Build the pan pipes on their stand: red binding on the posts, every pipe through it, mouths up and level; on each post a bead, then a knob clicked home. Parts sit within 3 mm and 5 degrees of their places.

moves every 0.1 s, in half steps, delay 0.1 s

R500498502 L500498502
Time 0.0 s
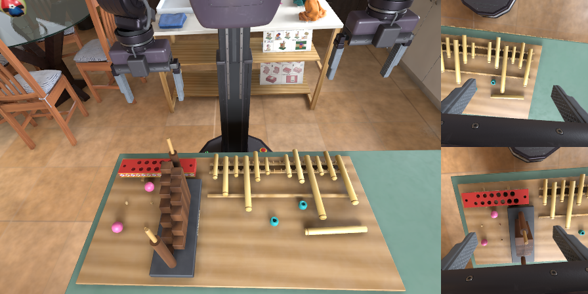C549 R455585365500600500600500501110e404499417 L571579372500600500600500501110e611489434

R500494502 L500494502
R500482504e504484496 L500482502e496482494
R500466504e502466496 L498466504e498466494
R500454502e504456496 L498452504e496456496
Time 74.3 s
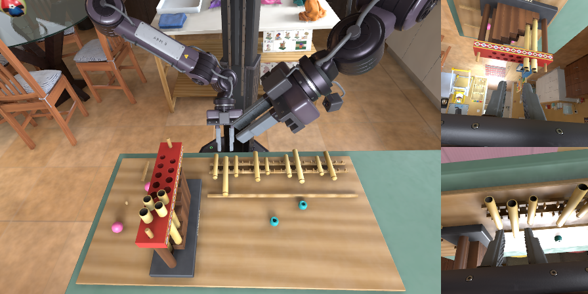C549 R493649376499576435600500498028e419557424 L502577329424564488516500401023e606518392

hold
hold
hold
hold
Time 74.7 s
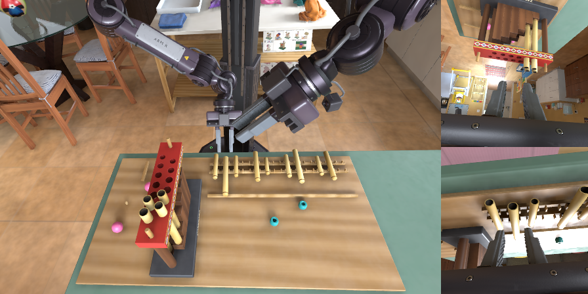C549 R493649376498576435600500498028e419558424 L502577329424564488516500401023e606518392

L497500503
R499498503
hold
hold
R501516502
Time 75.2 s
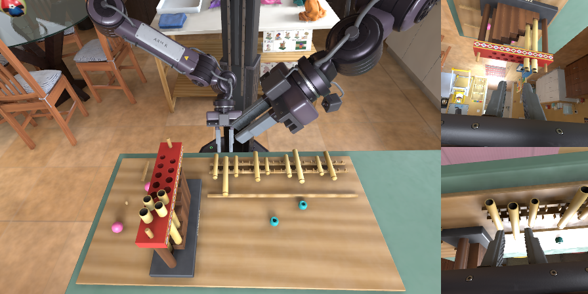C549 R493649376498576435600500498028e419558424 L501578329424564488516500401023e606518392

R501532502
R499540503
R499542503
R499532503
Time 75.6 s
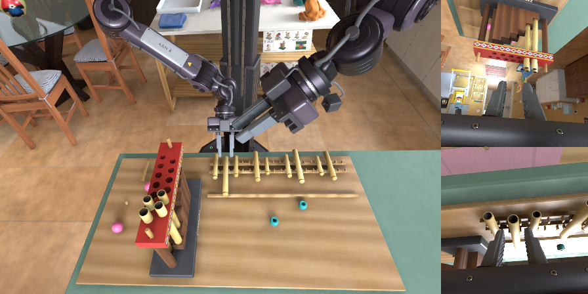C549 R493657376498576435600501498028e424560425 L502578329424564488516500401023e606518392

R499518503
R499508503
R499502503500502500500e507500497
hold
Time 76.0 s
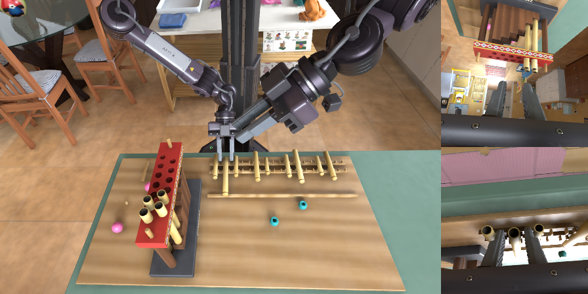C549 R493660376498576435600501498028e426561425 L501578329424564488516500401023e606518392

R499498503500500500472
hold
hold
hold
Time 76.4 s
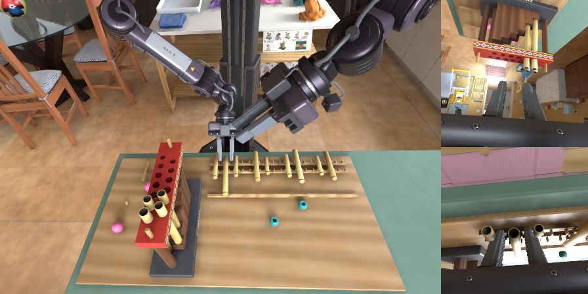C549 R493660376498576435600501498016e426561425 L501578329424564488516500401023e606518392

hold
hold
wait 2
R499486503
R499468503
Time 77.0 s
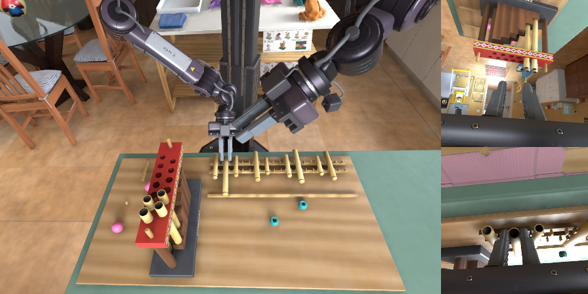C549 R493659376498576435600501498016e425561424 L502578329424564488516500401023e606518392

R497434497500494504500
R492404491499482513500e456466488
R484388478498464527500e455448480
R478388468495448539500
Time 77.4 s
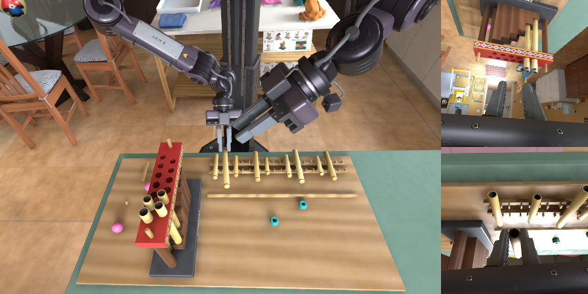C549 R492640373500576435599511512016e416553422 L501578329424564488516500401023e606518392

R475396461494438546500
R474406459495436550500
R470410456493436551500e483404470
R469410452492436551500e491386469
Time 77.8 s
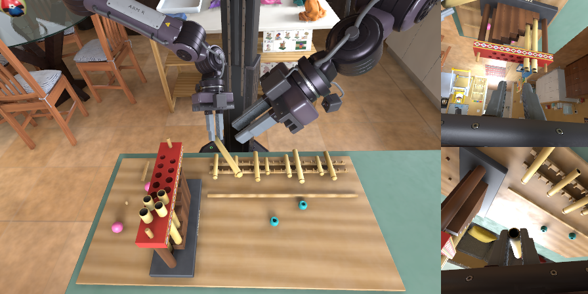C549 R486619363505574433571545554016e410534416 L501578329424564488516500401023e606518392

R465412450492436551500e494380481
R465414448492438551500e494384492
R462418447489438550500e494390501
R460418443487438551500e498394510
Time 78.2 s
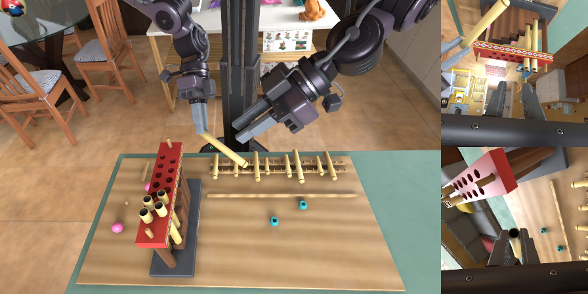C549 R479602353508572431524565572016e408514413 L502578329424564488516500401023e606518392

R462420442487438551500
R462424442488438553500
R463430444485438552500
R463432444483438553500e494452522
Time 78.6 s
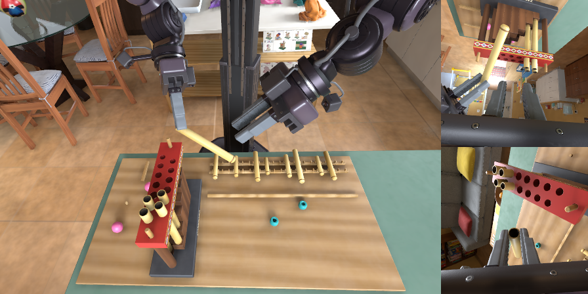C549 R470583338514570430457568559016e408489418 L501578329424564488516500401023e606518392

R464438446482438554500e483478520
R465444450482440554500e478496516
R467450453482440554500e481502510
R469456457480440554500e485504506
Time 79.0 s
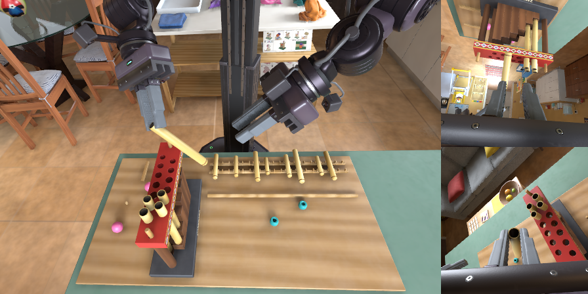C549 R463571326519567429413546520016e403485423 L501577329424564488516500401023e606518392

R472466460477440553500e488510503
R475474463477444553500e489518500
R479486470482454545500e494520496
R482498479486466532500e495522493
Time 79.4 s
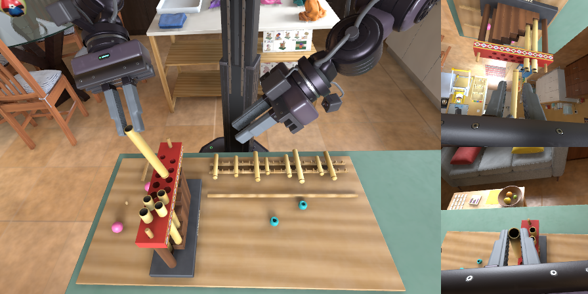C549 R457566317523565427403509477016e401488423 L501578329424564488516500401023e606518392

R489508489490480517500e499520492
R495510498496492506500e502518490
R499508503499498503500
hold
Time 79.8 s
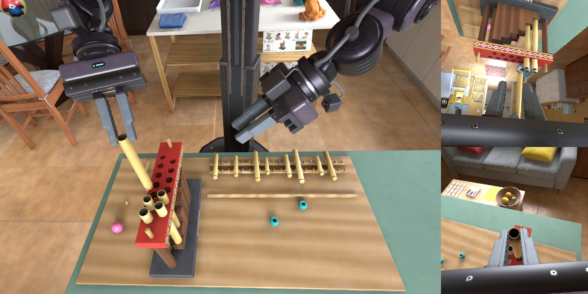C549 R456568315525564427405500468016e400490423 L501578329424564488516500401023e606518392

hold
hold
R498512505502500499500
R498526505503500501500
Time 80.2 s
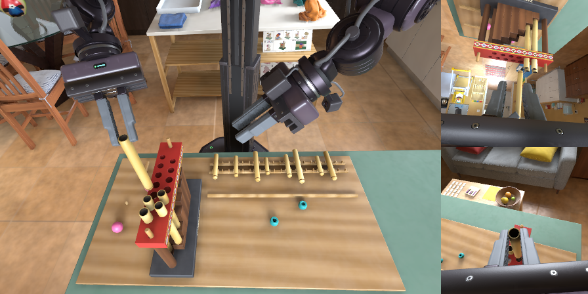C549 R456569315524564427405500468016e400491423 L502578329424564488516500401023e606518392

R497532503
R499530503
R499526503
R498526505e499528492
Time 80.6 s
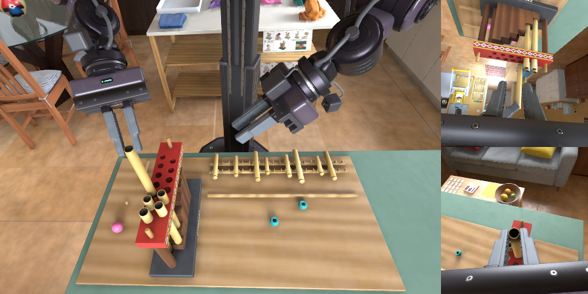C549 R456576315524565428405499468016e401494421 L501578329424564488516500401023e606518392

R498534505e494544492
R497548503e500546489
R497564503e509544485
R499576503
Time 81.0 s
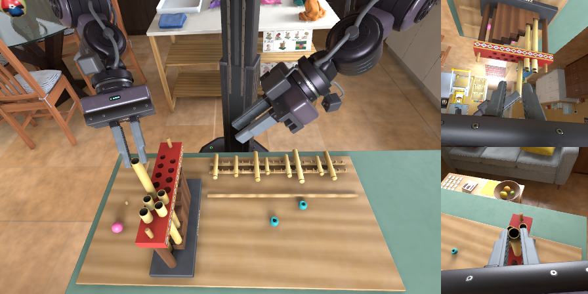C549 R456585315524565428405499468016e400501420 L501578329424564488516500401023e606518392

R500580504
R502574504e507568491
R500556504e507558495
R496536506e506534498
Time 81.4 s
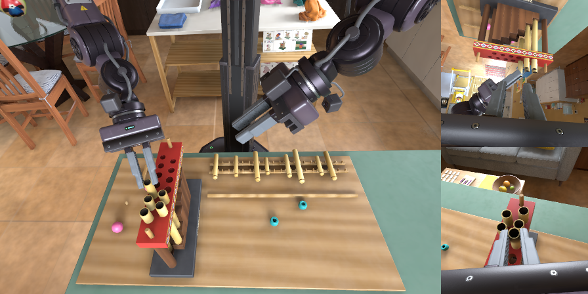C549 R456603315524565428405499468016e402515417 L502578329424564488516500401023e606518392

R497514503
hold
R499498503
L499498503
hold
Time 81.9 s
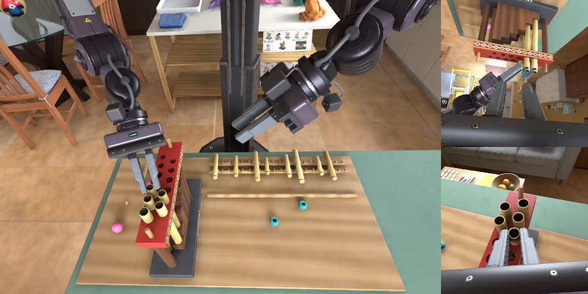C549 R456606315524565428405499468016e402517417 L502578329424564488516500401023e606518392

hold
hold
R497496503
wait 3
R499498503500500500510
R499498503500500500507
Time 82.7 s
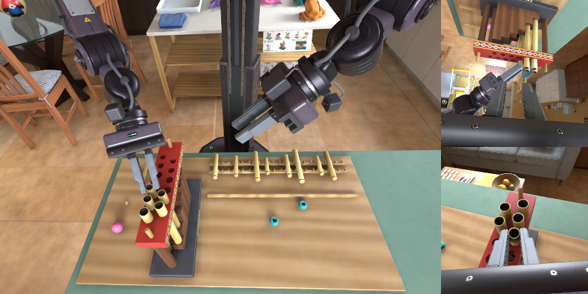C549 R456605315524565428405499468016e402517417 L501578329424564488516500401023e606518392

hold
hold
R499492507 L505504511502498499504
R496482510 L518516523505492496500
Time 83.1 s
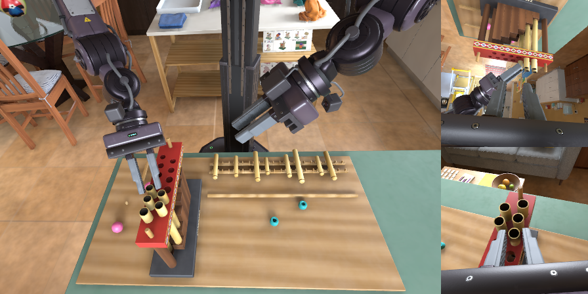C549 R456605316524565428405499468023e402516417 L502578329424564488516501401023e606518393

R494466516 L538534543511478489500
R494448522 L559552566518458481500
R485436537494496496500 L573562580521446478500
R472436557485488491500 L578566582519446479500
